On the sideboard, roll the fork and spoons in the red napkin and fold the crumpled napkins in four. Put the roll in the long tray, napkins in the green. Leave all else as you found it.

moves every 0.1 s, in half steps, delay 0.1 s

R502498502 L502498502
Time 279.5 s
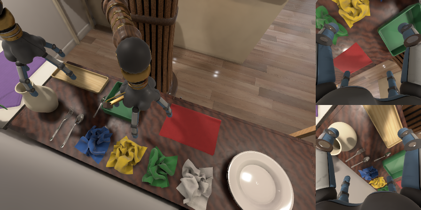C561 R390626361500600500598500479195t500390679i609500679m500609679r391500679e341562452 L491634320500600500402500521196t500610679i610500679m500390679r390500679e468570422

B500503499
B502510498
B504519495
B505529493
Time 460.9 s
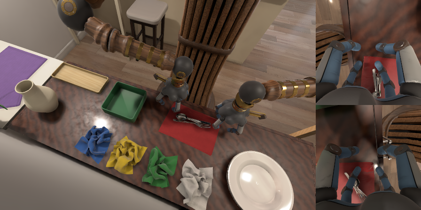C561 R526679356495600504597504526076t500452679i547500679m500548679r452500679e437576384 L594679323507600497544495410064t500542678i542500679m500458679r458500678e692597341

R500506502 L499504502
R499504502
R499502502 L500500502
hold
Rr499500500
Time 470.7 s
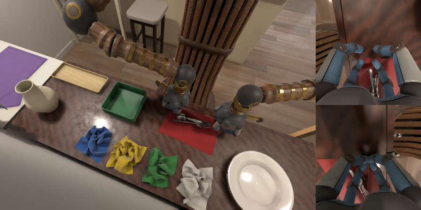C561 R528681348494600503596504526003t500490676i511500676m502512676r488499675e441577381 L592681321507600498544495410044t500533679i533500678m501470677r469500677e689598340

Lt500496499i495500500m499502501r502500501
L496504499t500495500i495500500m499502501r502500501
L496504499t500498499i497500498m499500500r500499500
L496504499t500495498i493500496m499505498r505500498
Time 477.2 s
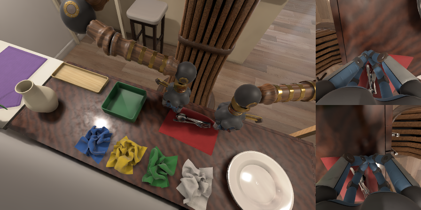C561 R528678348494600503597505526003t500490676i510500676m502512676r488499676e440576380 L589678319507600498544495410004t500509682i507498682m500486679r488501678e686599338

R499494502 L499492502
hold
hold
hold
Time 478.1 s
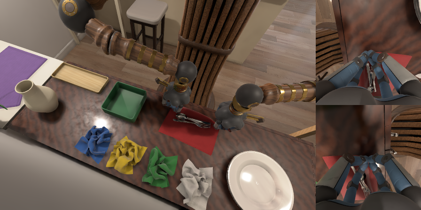C561 R528675347495600505596504526003t500490676i510500676m502512676r488499676e439574380 L588675318507600500544497410004t500509682i507498682m500486679r488501678e686598337

R494488491509500496500 L498488490507500496500
R492488492509500496500e500486492 L495486489507500496500
R494486491509500496500 L495486489509500496500
R493486489509500496500 L495488489509500496500
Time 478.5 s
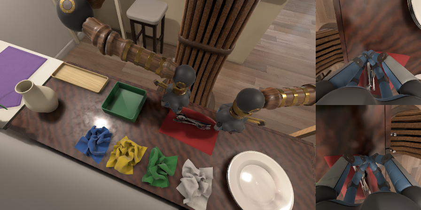C561 R527673345497599512597499526003t500490676i510500676m502512676r488499676e439572379 L588673316510599505544500410004t500509682i507498682m500486679r488501678e682597333

R493490489509500496500 L493488489509500496500
R493490489511500495500 L493488489511500495500
R493490487511500495500 L491490490512500497500e476480467
R493492487511500495500 L493492487511500495500e478470460
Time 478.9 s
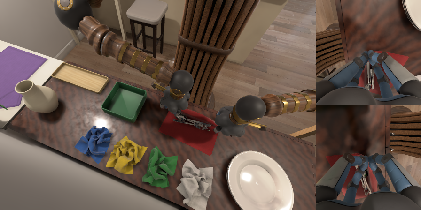C561 R526670343501598520596494526003t500490676i510500676m502512676r488499676e439570378 L586670314513598514544507410004t500509682i507498682m500486679r488501678e678596329

R493492487512500497500 L494490485511500495500e475472463
R494492491510500498500 L493490487509500496500e478476468
R496492493507500496500 L494492491508500498500e481476470
R497494495505500497500 L495494497506500499500e486476475
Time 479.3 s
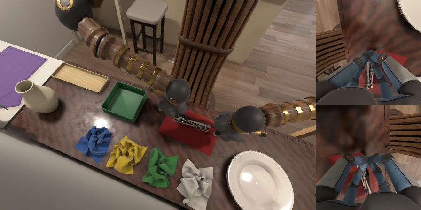C561 R525669340503596528596489525003t500490676i510500676m502512676r488499676e440570376 L585668310517596522544513411004t500509682i507498682m500486679r489501678e674590322

L498496499504500499500e489478480
L500498500
R499500502
hold
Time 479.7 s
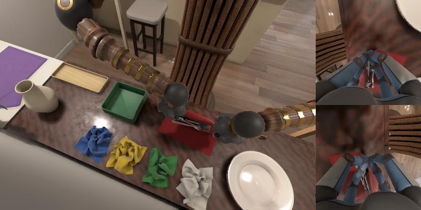C561 R524668339505595531596487525003t500490676i510500676m502512676r488499676e441570376 L584668310517595525544515412004t500509682i507498682m500486679r489501678e672586318

hold
hold
R500498502
hold
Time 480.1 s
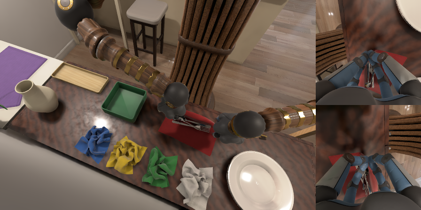C561 R524668339505595531596487525003t500490676i510500676m502512676r488499676e440570376 L584668310517595525544515412004t500509682i507498682m500486679r489501678e672586318

R498498500502500500500 L498496500
R498496499 L498496499501500498500
R497494497503500497500 L497494497503500497500
R495492495505500497500 L497492495506500499500
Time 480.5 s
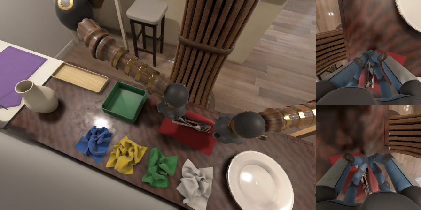C561 R524668338505595532596487525003t500490676i510500676m502512676r488499676e441570376 L584668309518595526544516412004t500509682i507498682m500486679r489501678e672586317

R492492492508500498500 L496492491507500496500
R493490489510500498500 L493490489509500496500
R493488489509500496500 L493490489509500496500e475484479
R494490491507500496500 L495490489509500496500e476476475
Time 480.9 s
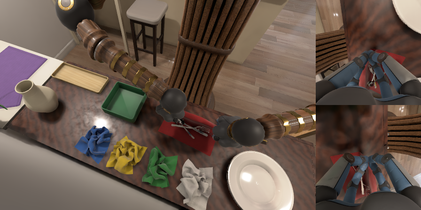C561 R523666336507593537596483524003t500490676i510500676m502512676r488499676e442570375 L583666307520593531545520413004t500509682i507498682m500486679r489501678e668585315

R494490493507500496500 L494490491507500496500e476476475
R494492493507500496500 L495492495506500499500e480478478
R495494495 L497494497504500499500
R498496499502500500500 L498494499
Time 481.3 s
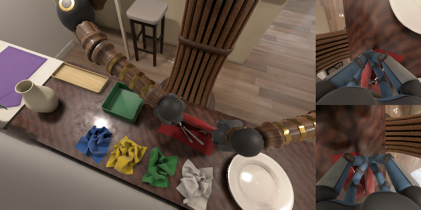C561 R522664334510590542595479523003t500490676i510500676m502512676r488499676e443570373 L582664305522590536545523414004t500509682i507498682m500486679r489501678e664580310

hold
L500498502500500500500
hold
hold
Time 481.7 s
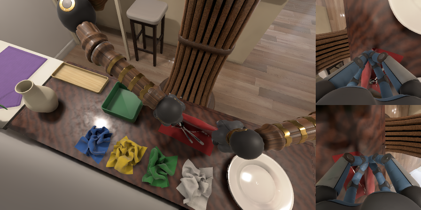C561 R522664334510589544595478522003t500490676i510500676m502512676r488499676e443570373 L582664304523590538545525414004t500509682i507498682m500486679r489501678e664579310

Lt500484491i479502489m500516491r514499492
R499498502498500499500
R499498504497500497500 Lt500489492i484502491m501513493r511499494
R499498504497500495500 L500498502t500495495i496502496m501508497r506499498
R499498502495502495500 Lt500504497i509502499m501500499r497499500
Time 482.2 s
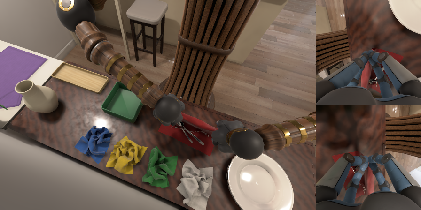C561 R522664334512590542595477523003t500490676i510500676m502512676r488499676e442570374 L582664304523590538545525414005t500510681i507498682m499486679r488501678e663579310

R499500502492502494500 Lt500499497i504502497m501504499r501499500
R499500504492500492500 Lt500504498i512501500m500499499r496498500
R499500504491500490500 L500498502t500501499i503500498m500500499r498499500
R497500503491502488500e480506527 Lt500506499i506500498m500494499r492499500
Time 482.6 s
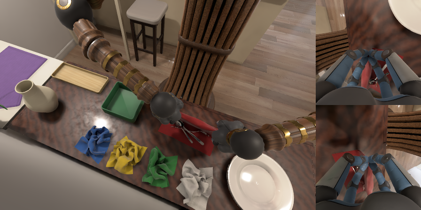C561 R522664334517591537593473523003t500490676i510500676m502512676r488499676e439571378 L582664304523590538545525414009t500514679i515500681m500486679r486500679e664579310

R497498503489502486500 L500498502t500502500i501500498m500497500r497500500
R497498505489502486500 L500494500t500507501i507500500m500492501r493500501
R499500506489502488500 L499490496t500503501i504500501m500496501r497500501
R499500504489500488500 L498480490t500507500i507500500m500493500r493500500
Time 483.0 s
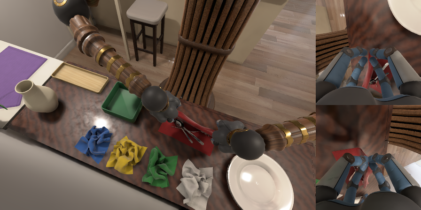C561 R521664334525592531591467524003t500490676i510500676m502512676r488499676e434573386 L582663304523590538545525414017t500518679i518500678m500482678r481500679e664579310

R497500503489500486500 L497474486t500502500i502500500m500498500r498500500
R499500502489502488500 L493474487t500506500i507500500m500494500r494500500
R499500504491502490500 L487478489502500500500t500502500i503500500m500497500r497500500e479472480
R499500504491500490500 L473484490504500501500t500505500i506500500m500494500r494500500e466474477
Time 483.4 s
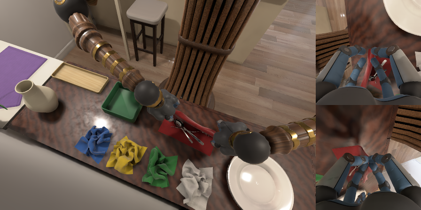C561 R521664334535591522588460527003t500490676i510500676m502512676r488499676e430577394 L581658301522590538545525414031t500525679i525500679m500476679r475500679e663576308

R497500503492502492500 L457492492505502505500t500502500i502500500m500497500r498500500e457494483
R499500502494502493500 L449500493505502505500t500504500i504500500m500496500r496500500e450508487
R500498502497500495500 L447502494505500505500e448508490
R501498504497500497500 L448504498505500505500t500504500i504500500m500496500r496500500
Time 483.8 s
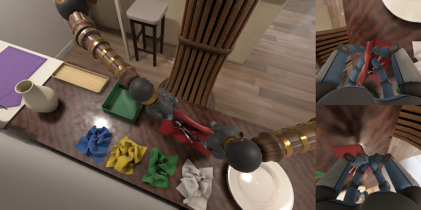C561 R521665334540590517585456528003t500490676i510500676m502512676r488499676e428579401 L573657299521589541544529415038t500529679i528500679m500472679r472500679e655574304

L451506499505500505500t500502500
L456516504
L459524510500500502500
L462530513
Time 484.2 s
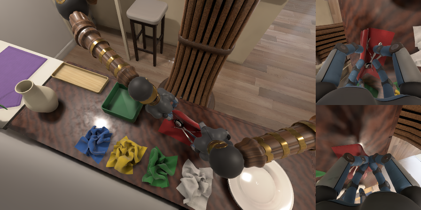C561 R521664334542590516585455529003t500490676i510500676m502512676r488499676e427580402 L560660298519587545543534416044t500532679i532500679m500468679r468500679e644576303

L465532516
L471528515
L474524512e469506501
L481516508
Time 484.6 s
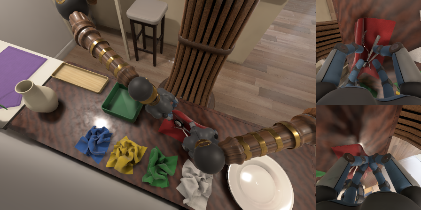C561 R521664334541590516585456529003t500490676i510500676m502512676r488499676e427580402 L553667301518587545543534416045t500532679i532500679m500468679r468500679e636580304

L491508506
hold
hold
hold
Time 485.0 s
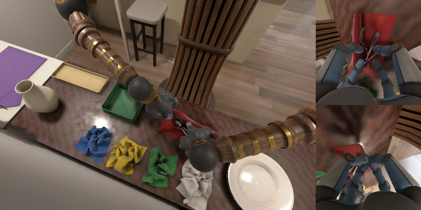C561 R521664334541590516585455529003t500490676i510500676m502512676r488499676e427580402 L551669302518588545543534416045t500532679i532500679m500468679r468500679e633581304

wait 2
R502498500 L502498500
hold
R502500501 L502500501
hold
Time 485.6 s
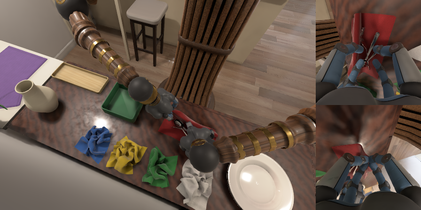C561 R521664334542590516585455529003t500490676i510500676m502512676r488499676e428580402 L551669302518588545543534416045t500532679i532500679m500468679r468500679e634580304

hold
hold
L500500502
L500506502
L500514502
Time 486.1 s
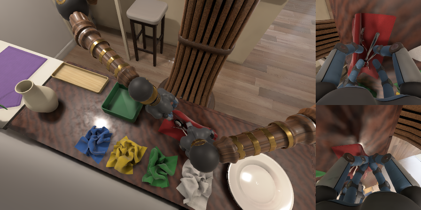C561 R521665334542590516585455529003t500490676i510500676m502512676r488499676e428580402 L551669302518588545543534416045t500532679i532500679m500468679r468500679e634581304

L500518500
L500524500
L502528501
L505522505
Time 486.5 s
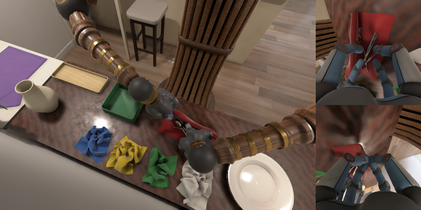C561 R521665334541590516585455529003t500490676i510500676m502512676r488499676e428580402 L550673302518587545543534416045t500532679i532500679m500468679r468500679e632583305

L506514509498502500500
L507506513
L508500515500502502500
L509498514500502502500
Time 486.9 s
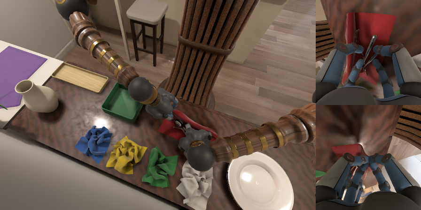C561 R521665334541590516585455529003t500490676i510500676m502512676r488499676e428580402 L551677303519588544542534416045t500532679i532500679m500468679r468500679e633585306

L509498512500502500500
L507498513500504500500
L507500513500504500500e497496497
L509500512
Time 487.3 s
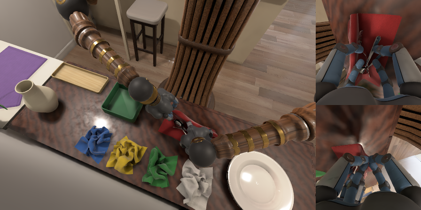C561 R521665334541590516585455529003t500490676i510500676m502512676r488499676e428580402 L553677306519588544540534415045t500532679i532500679m500468679r468500679e635585307

L509498512500504500500
L509498512
L509498512500504500500r499501500
L507498511
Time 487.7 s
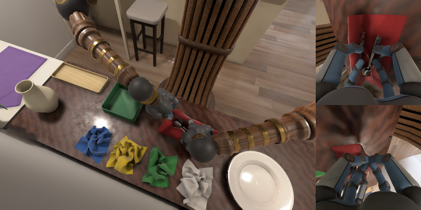C561 R521665334542590516585455529003t500490676i510500676m502512676r488499676e428580402 L555677308520588544538534414045t500532679i532500679m500468679r468500679e637585307

L506498509500502500500
L506498507
hold
hold
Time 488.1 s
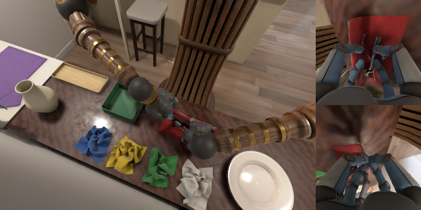C561 R521665334542590516585455529003t500490676i510500676m502512676r488499676e428580402 L556677310521588543536534413045t500532679i532500679m500468679r467500679e638585307

hold
L500496502
L500492500501502498500
L499486496503500497500
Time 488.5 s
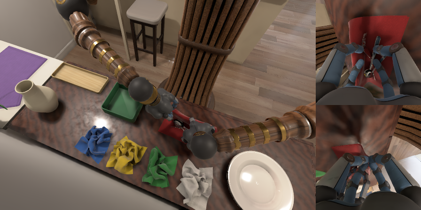C561 R521665334541590516585455529003t500490676i510500676m502512676r488499676e428580402 L556677310521588543536534413045t500532679i532500679m500468679r467500679e638585307

L497482488504498499500
L494486475504494499500
L492494465505492497500
L493502461505492497500
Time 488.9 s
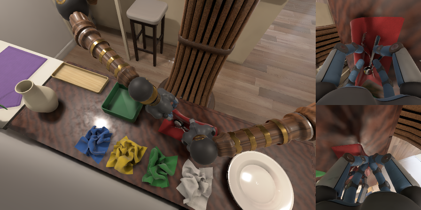C561 R521665334541590516585455529003t500490676i510500676m502512676r488499676e428580402 L555674307521586546538536415045t500532679i532500679m500468679r467500679e636584306

R500498502 L494506464504492499500
L497512478502494500500
L501516496e482500500
L504512507498496500500
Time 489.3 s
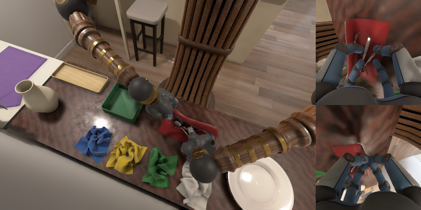C561 R521665334541590516585455529003t500490676i510500676m502512676r488499676e427580402 L553675299520584551544539419045t500532679i532500679m500468679r467500679e630584306

L507506511498494500500
L509504512500492500500
L507500513500492500500
L507498513500492500500
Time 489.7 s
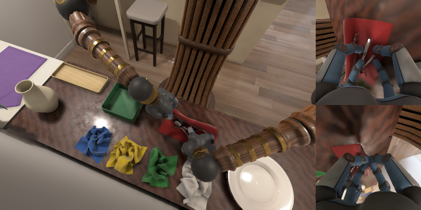C561 R521664334541590516585455529003t500490676i510500676m502512676r488499676e428580402 L554678301518584551547538421045t500532679i532500679m500468679r467500679e632585307

L507498513500492500500
L508498515500492500500
L508498515500492500500
L508500515500490500500
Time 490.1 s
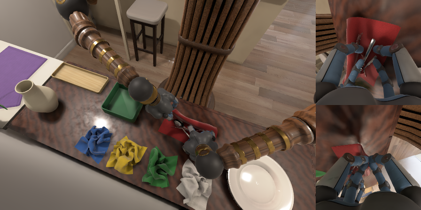C561 R521664334542590516585455529003t500490676i510500676m502512676r488499676e428580402 L555678303515584552552538424045t500532679i532500679m500468679r467500679e636586308

L509500512500490500500
L507498513500490500500
L507498513500490500500
L507498513500490500500
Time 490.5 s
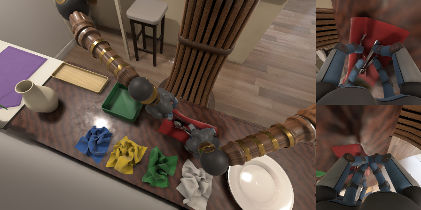C561 R521664334542590516585455529003t500490676i510500676m502512676r488499676e428580402 L557678306511584553558538428045t500532679i532500679m500468679r467500679e641588309

L505498511500492500500
L504500507
L503500505500498500500
Lt500501500
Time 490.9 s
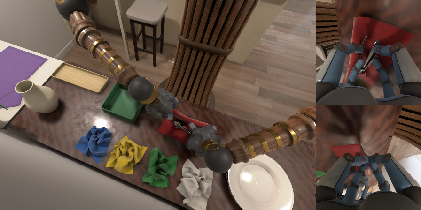C561 R521664334541590516585455529003t500490676i510500676m502512676r488499676e428580402 L558678308508584553562538431044t500531679i532500679m500468679r467500679e645590311

hold
hold
hold
hold
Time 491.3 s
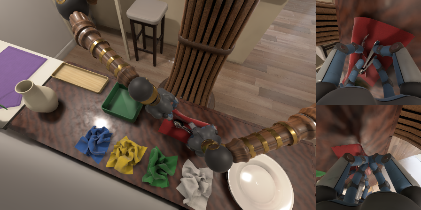C561 R521664334541590516585455529003t500490676i510500676m502512676r488499676e428580402 L558678308508584553562538431045t500532679i532500679m500468679r467500679e645590311

L500492500
L501486498t500502500
L501476494t500501500e498486490
L500466492t500501500i501500500m500499500e499480488
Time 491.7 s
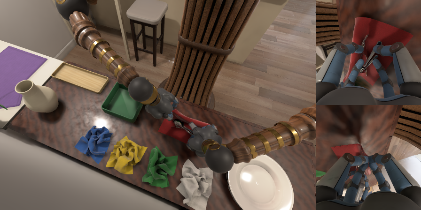C561 R521664334541590516585455529003t500490676i510500676m502512676r488499676e428580402 L558676308508584553562538431046t500533679i532500679m500468679r467500679e645589311

L504458491496502501500e507478488
L509456494490506502500t500501500i502500500m500498500r498500500e516474488
L514458499482510502500t500501500i502500500
L518460500474514502500t500502500i503500500m500498500r497500500
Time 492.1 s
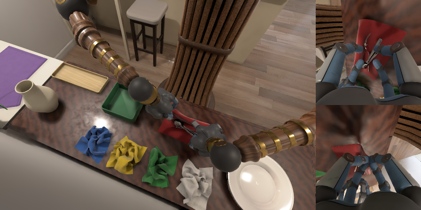C561 R521664334542589516585455529003t500490676i510500676m502512676r488499676e428580402 L559667305508587548560534427048t500534679i533500679m500466679r467500679e648584308

L520466506472516502500
L523472509474516502500t500503500i503500500m500497500r497500500
L530480514473512506500
L532486515471508509500t500503500i503500500m500497500r497500500
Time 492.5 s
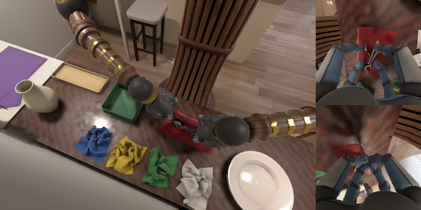C561 R521664334542589516585455529003t500490676i510500676m502512676r488499676e428580402 L564660306510596527550518415053t500537679i536500679m500464679r464500679e656578307

L536494522472506511500i503500500m500497500
L539500526472506511500t500503500i503500500m500497500r497500500e563492522
L539502526472506511500i503500500m500497500r497500500e563492524
L537502526472506511500t500503500i503500500m500497500
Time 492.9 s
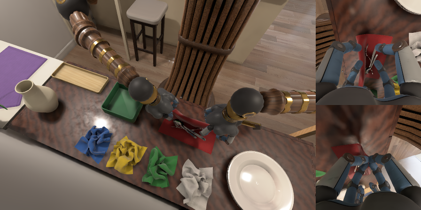C561 R522664334542589516585455529003t500490676i510500676m502512676r488499676e428580402 L572660309503600504545502411060t500540679i540500679m500461679r461500679e671576311

L537504526472504513500t500503500i503500500m500497500r497500500
L537502526472504513500i503500500m500497500
L535502525474504510500t500502500i503500500m500497500r497500500
L527502520479504507500i502500500
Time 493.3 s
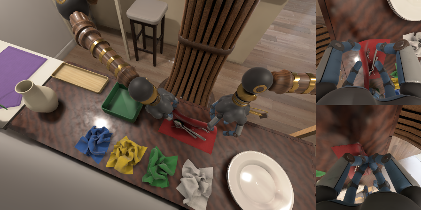C561 R522664334542590516585455529003t500490676i510500676m502512676r488499676e428580402 L580660314493598482542487410066t500543679i543500679m500457679r458500679e686576319

L518500514487504505500t500501500
L511500510492502502500
L505500505496500501500
hold
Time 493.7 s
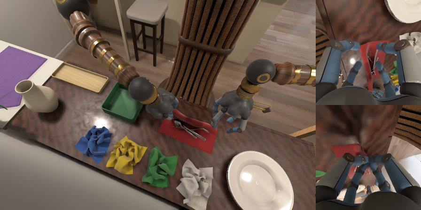C561 R522664334541590516585456529003t500490676i510500676m502512676r488499676e428580402 L583661316489596473541480411069t500544679i544500679m500456679r456500679e692575324

hold
hold
L493498506499500502500t500501500m500499500r499500500
L484498510497500505500t500502500i502500500m500498500r498500500
L473498515496500511500
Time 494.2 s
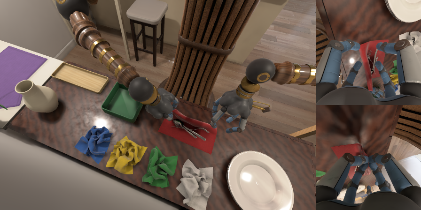C561 R522664334541590516585456529003t500490676i510500676m502512676r488499676e428580402 L582661317488595472541479411070t500545679i544500679m500455679r455500679e693576325

L459498520495498515500t500502500i503500500m500498500r498500500
L450498524494498520500
L442498526493498522500t500503500i502500500m500497500r497500500
L441498528493498522500t500502500m500498500
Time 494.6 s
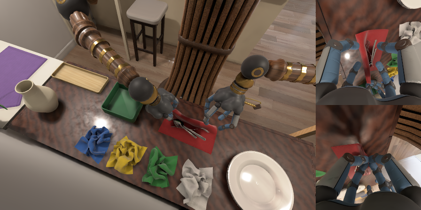C561 R522664334541590516585456529003t500490676i510500676m502512676r488499676e428580402 L572660321476592468545481412074t500547679i547500679m500453679r453500679e691582328

L441500528493498522500t500502500i502500500m500498500e486550528
L448508522494500518500e484546526
L459518516495500514500i501500500
L467526510
